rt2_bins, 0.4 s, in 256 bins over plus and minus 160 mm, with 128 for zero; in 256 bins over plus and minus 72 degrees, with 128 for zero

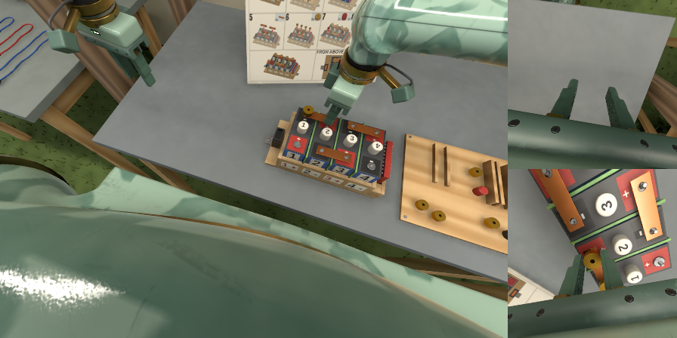R 458 -60 112, 0 0 -100, -98 22 0, 25. L 372 368 175, 0 0 -100, 13 99 0, 42. Base. Head 19 68. Camera 117 18 498, 36 12 -92, 32 -95 0

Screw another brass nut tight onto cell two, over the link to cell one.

0 128 128 128 128 128 43 255 128 128 128 128 128 128 157 128 128 128 128 128
